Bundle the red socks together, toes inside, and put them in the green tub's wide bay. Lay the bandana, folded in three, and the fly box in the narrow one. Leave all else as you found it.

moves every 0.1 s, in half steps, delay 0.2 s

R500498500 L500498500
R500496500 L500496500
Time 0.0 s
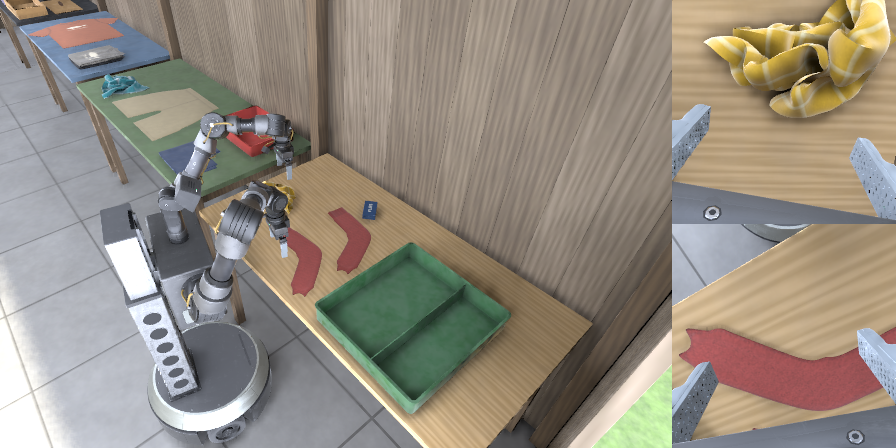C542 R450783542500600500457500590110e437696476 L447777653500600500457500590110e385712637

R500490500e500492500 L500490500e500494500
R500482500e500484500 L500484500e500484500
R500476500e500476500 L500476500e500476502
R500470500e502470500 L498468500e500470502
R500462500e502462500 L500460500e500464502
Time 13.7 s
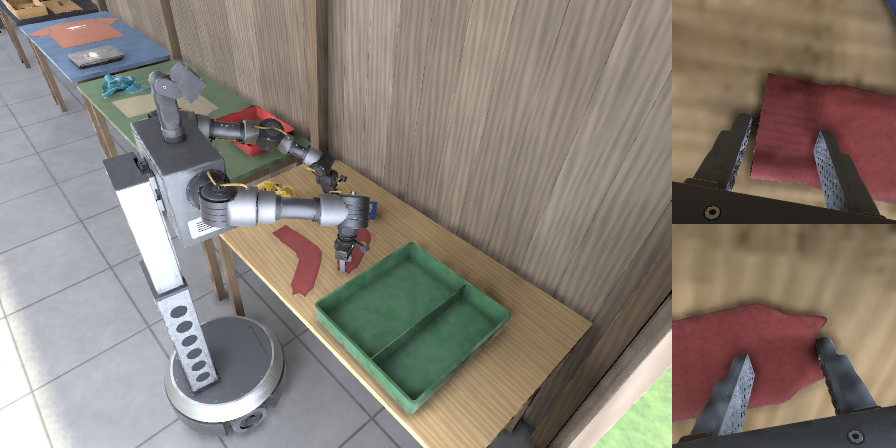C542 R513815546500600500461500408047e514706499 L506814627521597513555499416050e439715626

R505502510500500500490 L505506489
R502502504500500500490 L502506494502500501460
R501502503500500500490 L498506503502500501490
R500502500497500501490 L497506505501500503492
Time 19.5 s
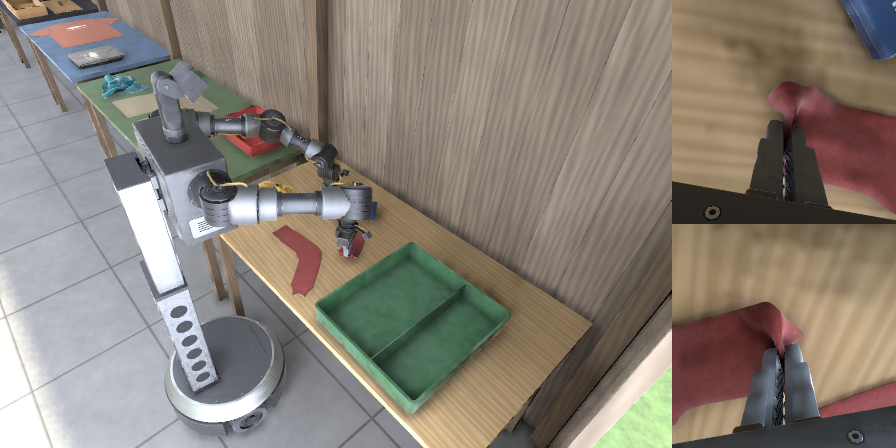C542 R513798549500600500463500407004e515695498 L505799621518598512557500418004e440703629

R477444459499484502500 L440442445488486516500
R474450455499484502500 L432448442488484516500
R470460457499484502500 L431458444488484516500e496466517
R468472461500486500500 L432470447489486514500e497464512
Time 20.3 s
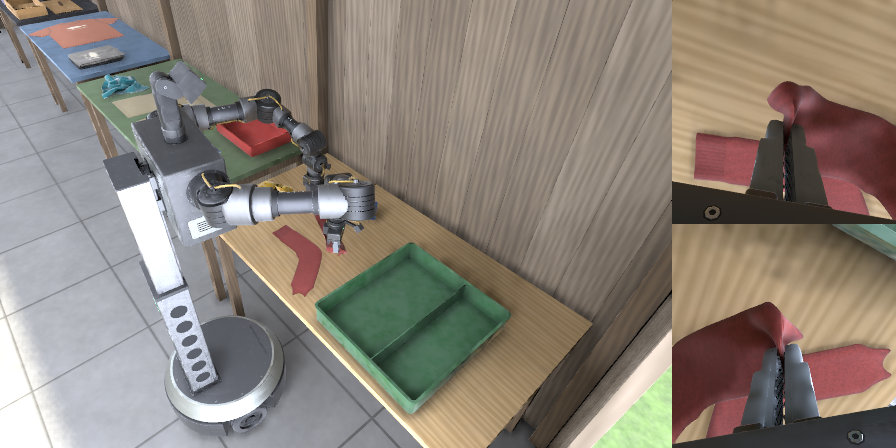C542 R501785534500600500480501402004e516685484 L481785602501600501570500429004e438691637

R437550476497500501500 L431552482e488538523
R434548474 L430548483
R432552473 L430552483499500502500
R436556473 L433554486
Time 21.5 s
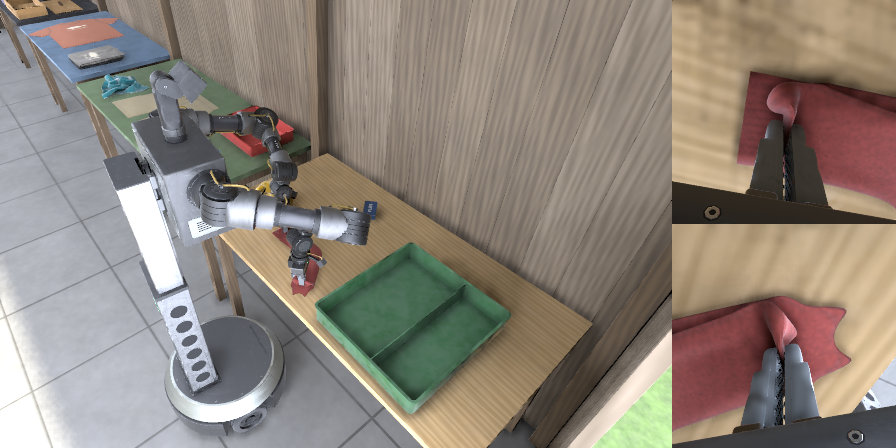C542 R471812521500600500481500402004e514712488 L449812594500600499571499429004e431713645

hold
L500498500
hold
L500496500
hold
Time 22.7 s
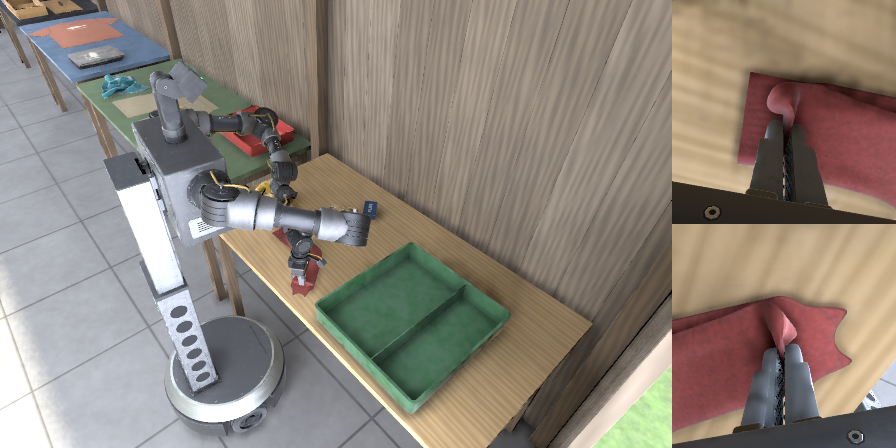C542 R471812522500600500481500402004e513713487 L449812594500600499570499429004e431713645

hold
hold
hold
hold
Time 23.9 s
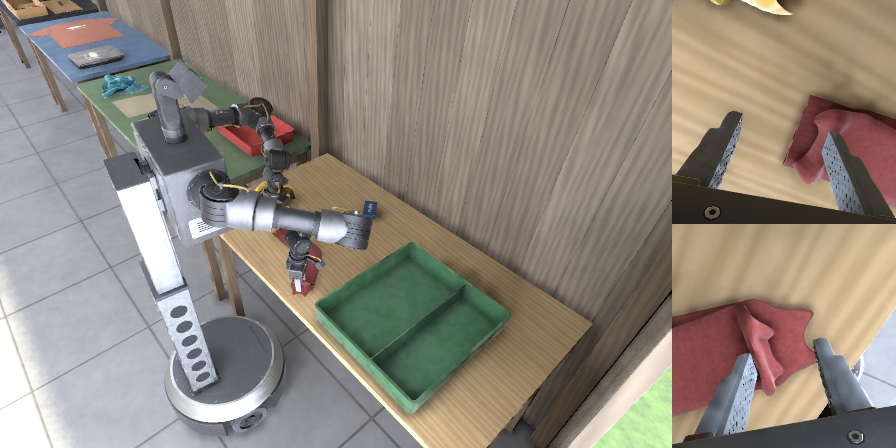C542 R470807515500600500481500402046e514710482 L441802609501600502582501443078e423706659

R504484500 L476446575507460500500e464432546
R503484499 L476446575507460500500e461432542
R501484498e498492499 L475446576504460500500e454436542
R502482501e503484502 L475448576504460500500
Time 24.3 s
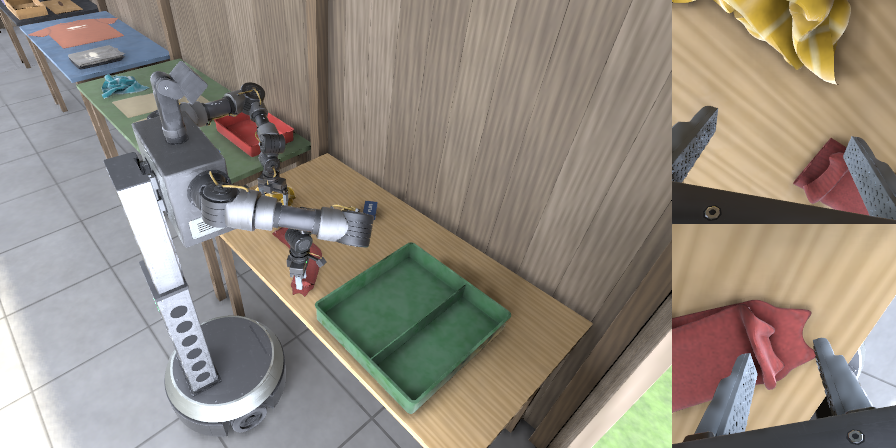C542 R471804515500600500481500402046e514708482 L437793623500600506593502464100e417697666

R502484501e507480504 L476450578504460500500
R504482500 L478446576507460500500
R503484499 L477446576507458500500
R503482499 L476446575507460500500e447440523
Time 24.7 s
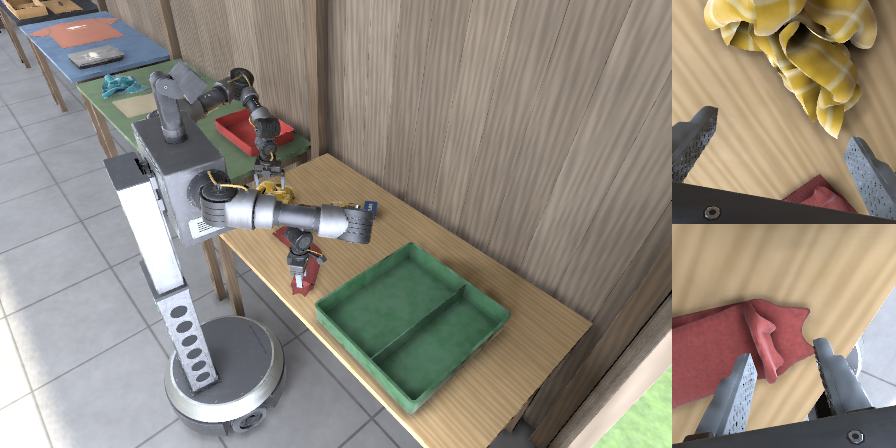C542 R472801516500600500481500402046e515704482 L432783638499600509600502492100e406686675

R503482499 L475446576507460500500e444434521
R504484500 L477446576506460499500e443446518
R504484500 L477448576504460500500
R503482502 L477448576504460500500
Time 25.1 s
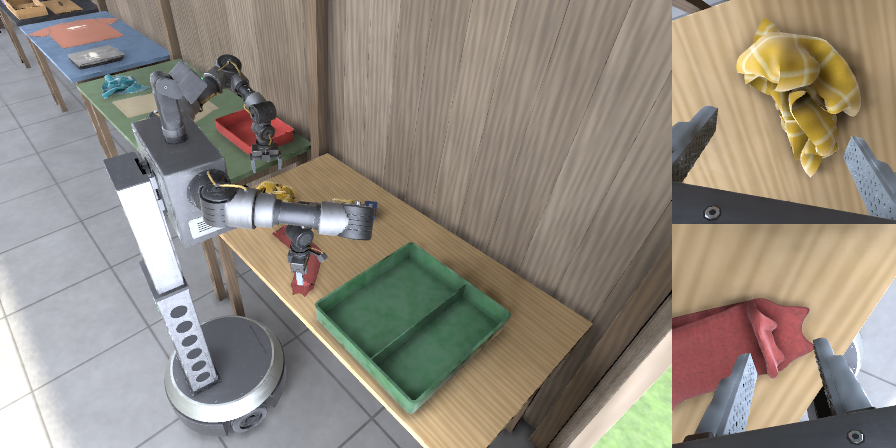C542 R472798515500600500481500402046e515701482 L427773653496599513598501520100e395674681

R502482501 L475448576507460500500e447456509
R501486498 L481458559506468499500e462452500
R501492498 L489476531504482500500e483470496
hold
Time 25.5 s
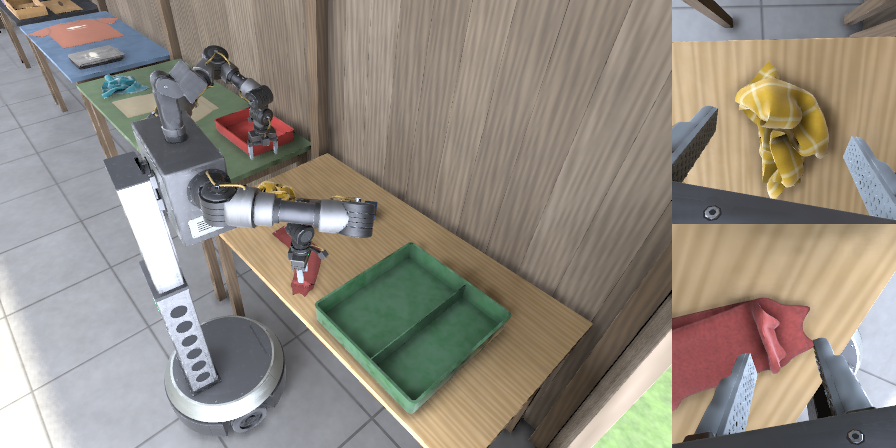C542 R473795516500600500481500402046e515699482 L423763668493599515589500546100e383667684

hold
hold
L500498500
hold
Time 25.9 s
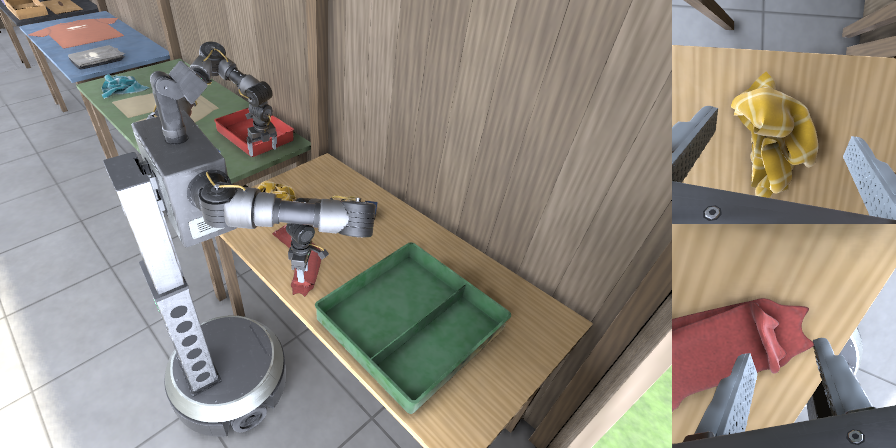C542 R473795516500600500481500402046e516698482 L422761670492598515586499550100e381663684

hold
R498498499
hold
hold
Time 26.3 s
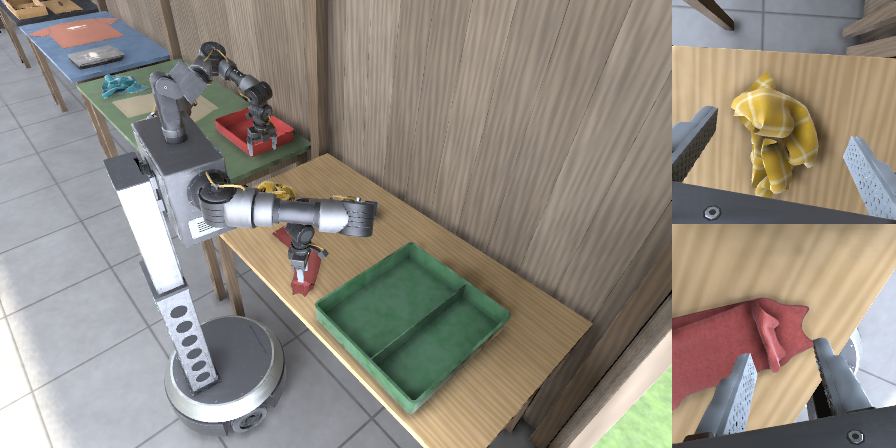C542 R473795516500600500481500402046e516698482 L422761670492598516587499550100e381663684

hold
R493530503500500500521
R488562504
R488576504
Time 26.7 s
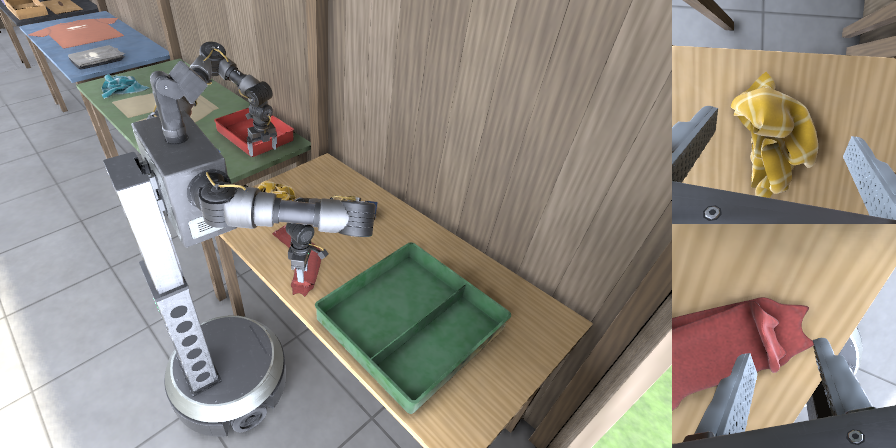C542 R473795516500600500481500402046e516698482 L422761670492598516587499550100e381663684

R492568502
R496558502503500499500
R497550501
R502530508
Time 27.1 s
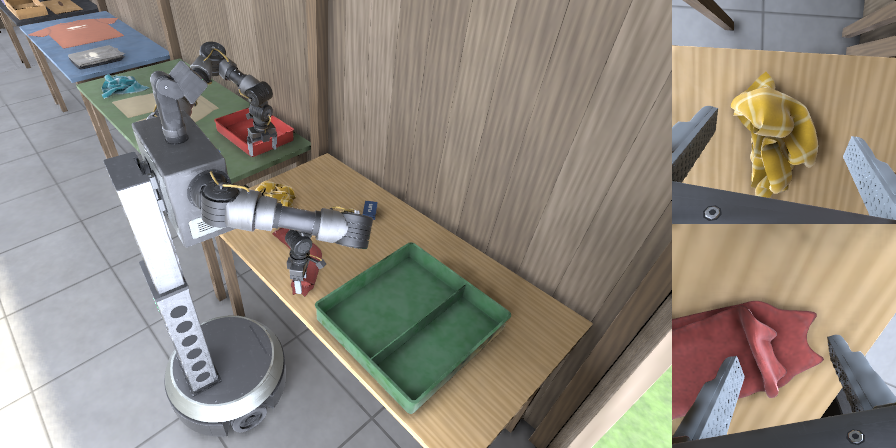C542 R471810516500600499481499402067e514710483 L422761670492598516587500550100e381663684

R503510518500500500460e501502520
R504506527499500502460
R506504528499500502460
R505504525497500501460
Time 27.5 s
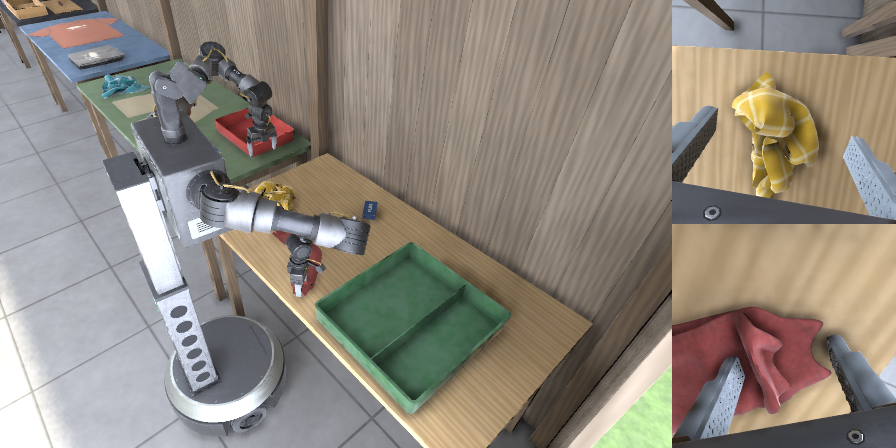C542 R471814519500600501481501402060e513715482 L422761670492598516587499550100e381663684

R504504519497500501462
R502504508
hold
R501504498
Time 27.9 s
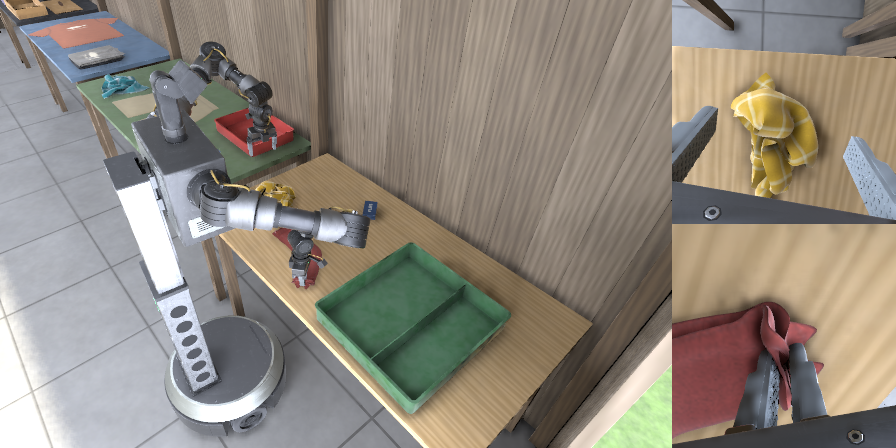C542 R472814524500600501481501402007e513715487 L422761670492598515587499550100e381663684

hold
hold
R502474511492500502500
R505444525483500504500
R509430541479500503500
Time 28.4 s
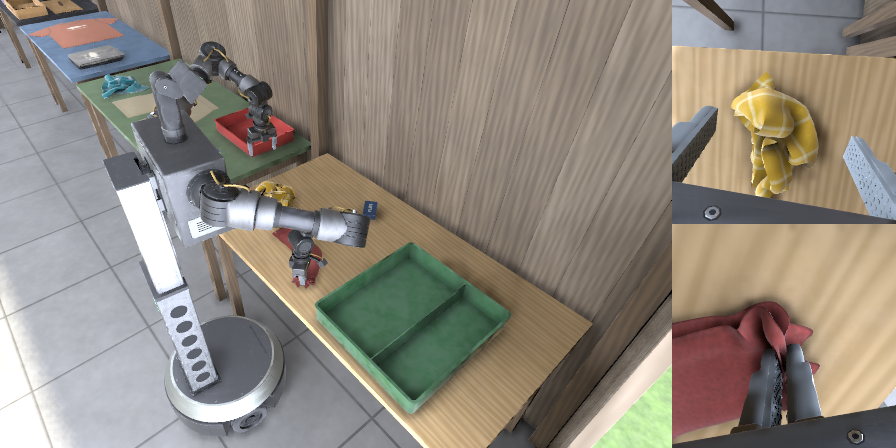C542 R472814524500600500481500402006e513713490 L422761670492598516587499550100e381663684

R508434550479500503500
R510448559479500503500
R511462564479500503500
R513484568478498505500
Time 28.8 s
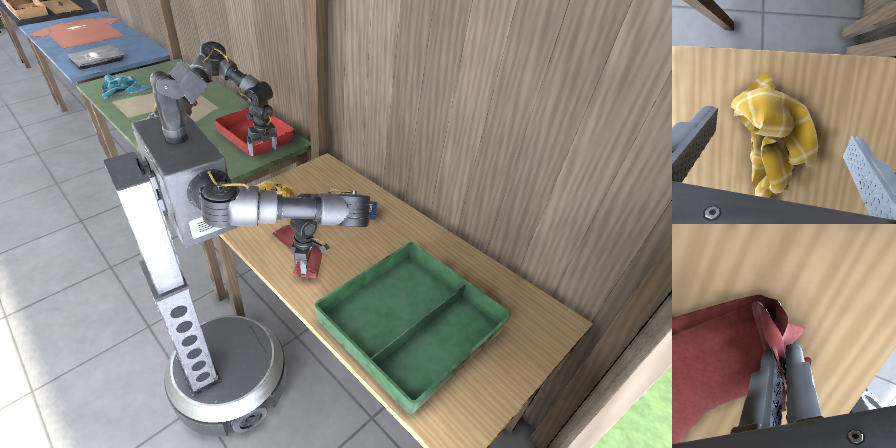C542 R473804531497599489481489403006e514705503 L422761670492598516587500550100e381663684

R513500572478498505500e468490598
R512520570479500503500e458492606
R510534566479500503500e450504604
R510552554479500503500e445532593
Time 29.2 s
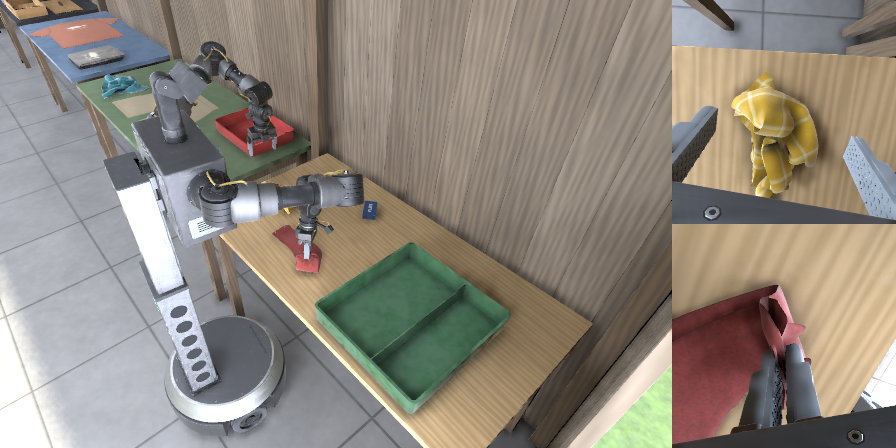C542 R476800544494597475482474405006e510700521 L422761670492598516587499550100e381663684

R507560540481500504522
R505542522487500501500
R502516508
hold
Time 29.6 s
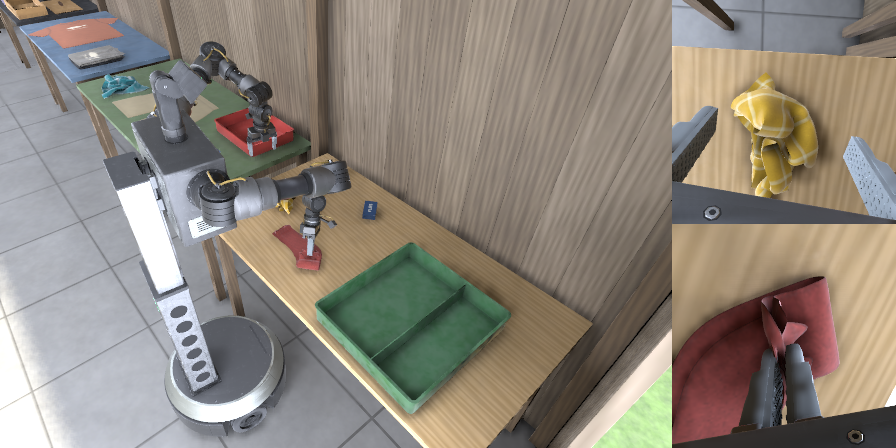C542 R478811556491591459483458411008e497707542 L422761670492598516587499550100e381663684

hold
hold
R502494501503500499518
R505472508506500499500
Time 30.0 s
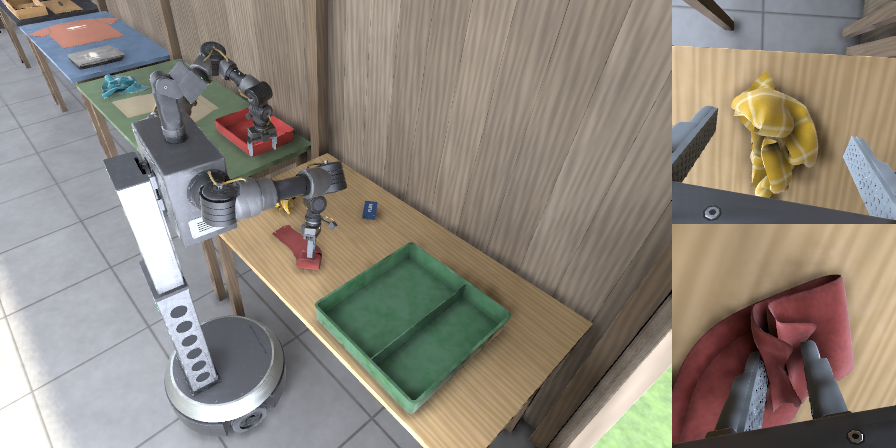C542 R478811557492591459483458411028e497707543 L422761670492598516587499550100e381663684

R507450512513500499500
R507440500522500495500
R504444483529500495500
R503452469533500493500
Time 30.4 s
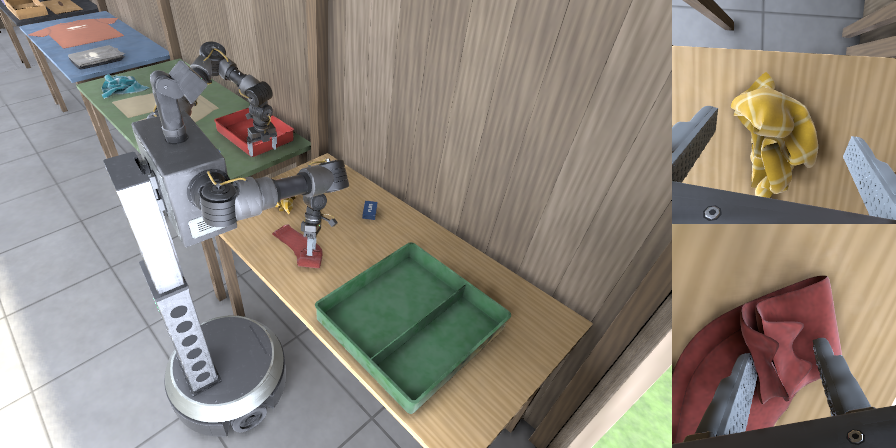C542 R479805558493593464482463409046e502700537 L422761670492598515587500550100e381663684

R503454462535500494500
R502454461538500493500
R500458462535500494500
R501472477524500496500
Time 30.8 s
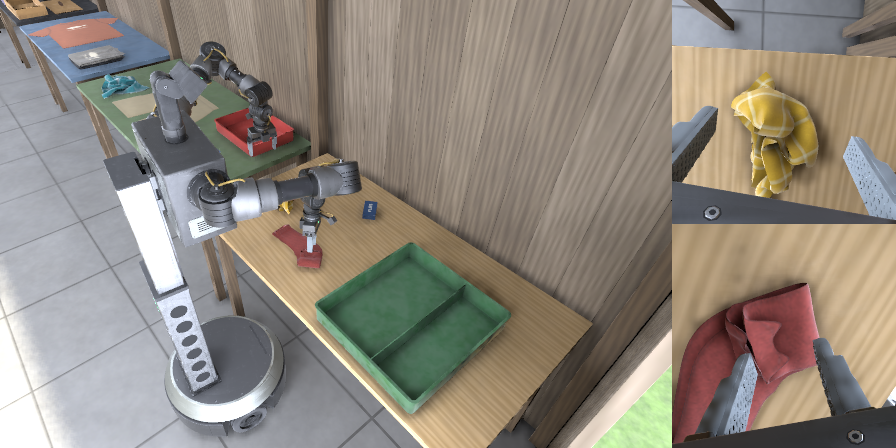C542 R479796552498599487481486403046e511693518 L422761670492598515587500550100e381663684

R499488490
hold
hold
hold
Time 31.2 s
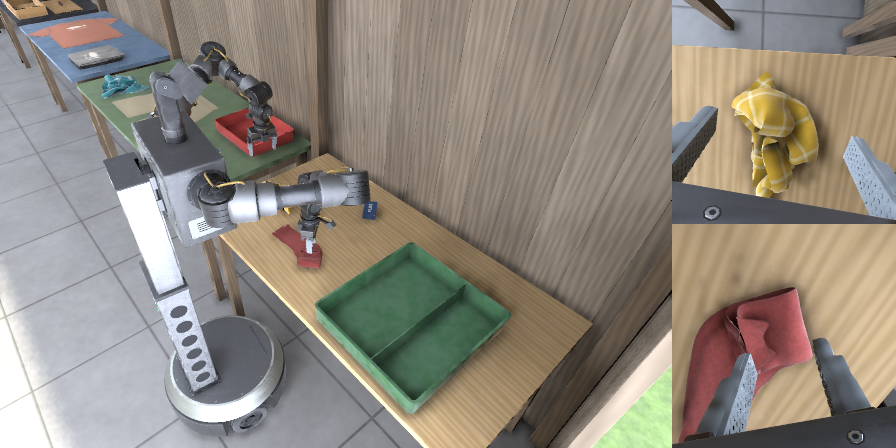C542 R479791548500600501481501402046e514691509 L422761670492598516587499550100e381663684

hold
hold
R502498497
hold
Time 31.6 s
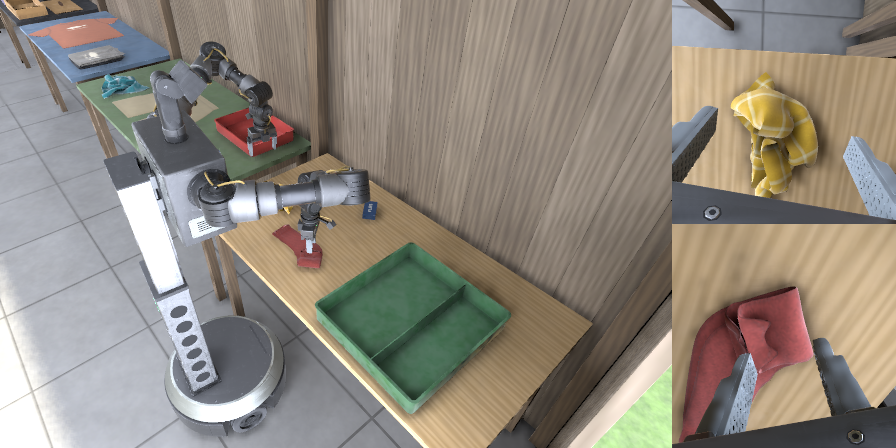C542 R479791548500600500481500402046e514691509 L422761670492598515587500550100e381663684

hold
hold
hold
R491536496e496530509
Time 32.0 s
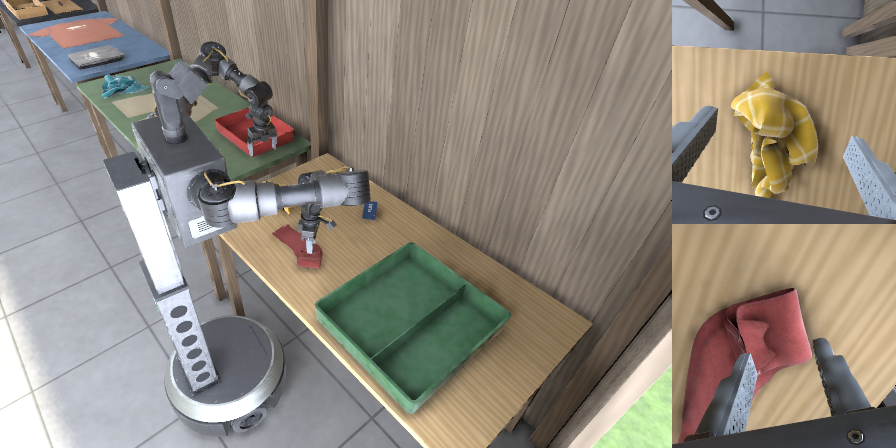C542 R480791548500600500481500402046e514691508 L422761670492598516587500550100e381663684

R482574495e495558516
R480590494
R486582496
R492570495
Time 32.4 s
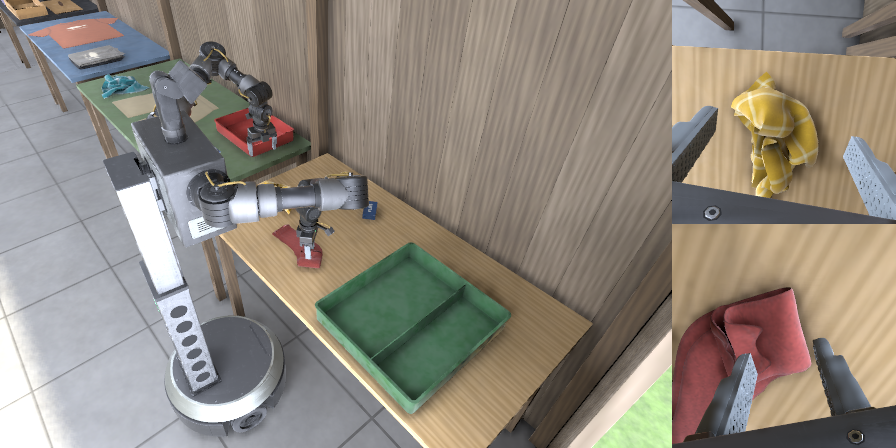C542 R477801547500600500481500402046e513696510 L422761670492598516587499550100e381663684

R497560498501502498500
R500534507
R501514513500500500460
R504514517499500502460
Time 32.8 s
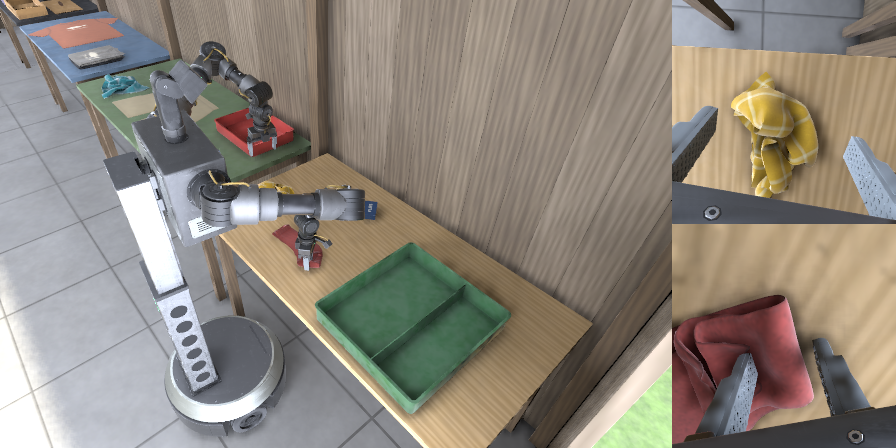C542 R476814547500600500480501402044e511709511 L422761670492598516587499550100e381663684

R504512519499500502460
R505512518496500502461
R502512511
R501512503
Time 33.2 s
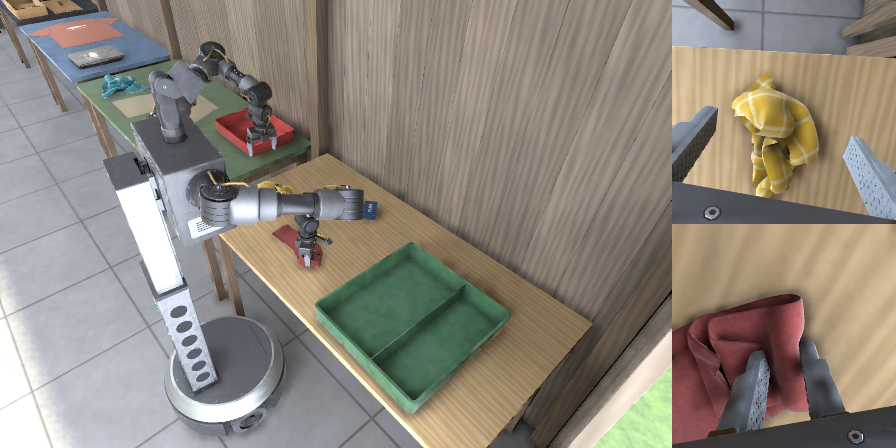C542 R477814551501600502480503402019e511709512 L422761670492598516587499550100e381663684

R501510498
hold
R499510497497500501500
hold
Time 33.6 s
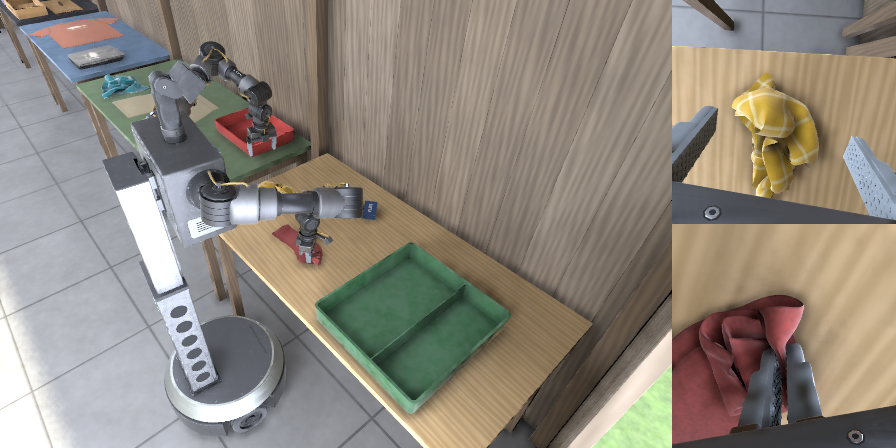C542 R477814552500600501480501402007e511709514 L422761670492598516587499550100e381663684

hold
hold
hold
R497488505492486502500
R491464513485472502500
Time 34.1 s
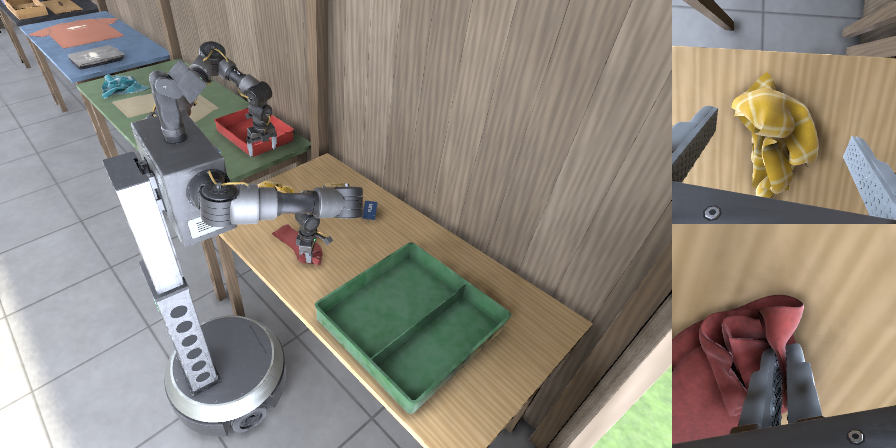C542 R477814552501600501480501402007e511709514 L422761670492598516587499550100e381663684

R488448523483466501500
R486442529483464501500e479444574
R480448535484464499500
R478456538482464498500
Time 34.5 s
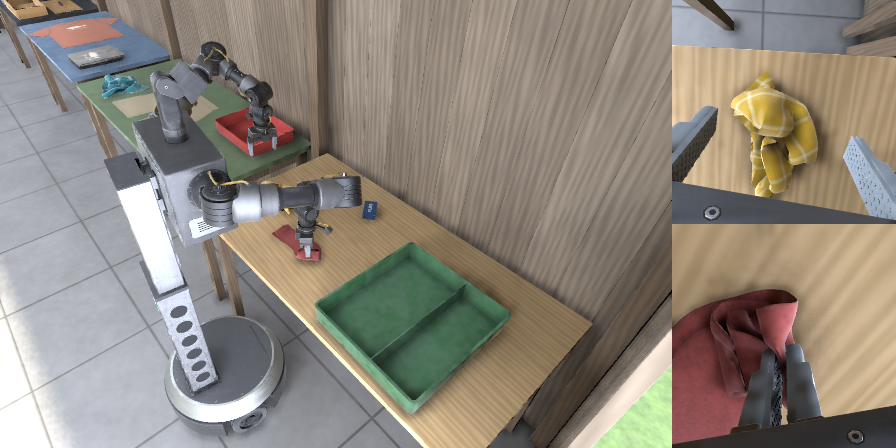C542 R475807555500600493498493400006e509704521 L422761670491598516587500550100e381663684

R476466544483464496500
R476478549483464496500
R475490550486464496500
R473498549484464495500
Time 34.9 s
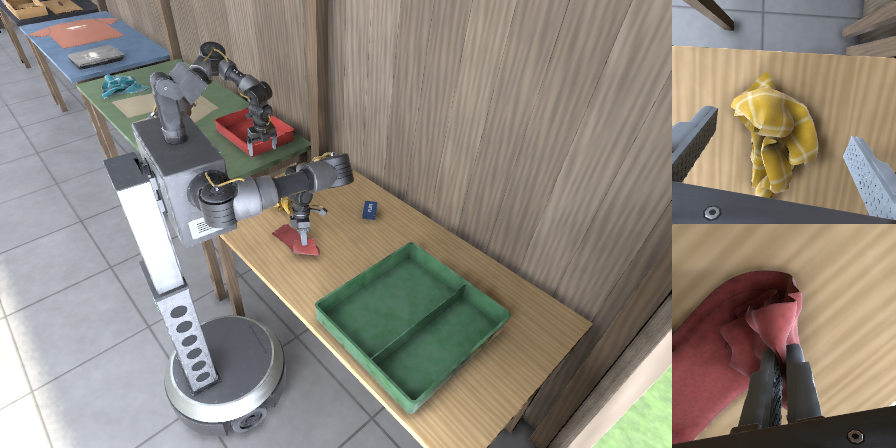C542 R471799563505598482522481404006e502696537 L422761670492598516587499550100e381663684

R475510546485466493500
R477520543485466493500
R482530536487464491500
R485536531488464490500
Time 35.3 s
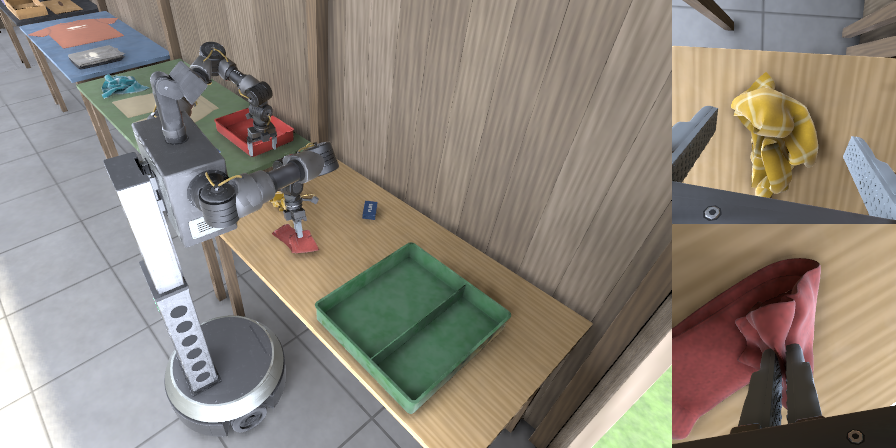C542 R466800573514596474543471415006e490696554 L422761670492598516587499550100e381663684

R487544525489464491500
R489544521489466491522
R492528512494478494500
hold
